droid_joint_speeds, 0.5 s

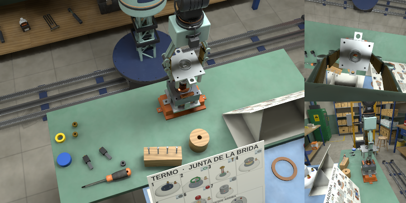R joints 3 37 101 -1 43 -3, 805 -48 279, 0 -1 -100, 0 100 -1, 120. Torso joints 235. Base. Camera 1534 -377 1286, -52 14 -85, 30 95 -3

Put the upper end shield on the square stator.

[0.00, 0.07, 0.03, 0.00, -0.10, 0.00, 0.39, 0.000, 0.000, 0.000, 0.000]
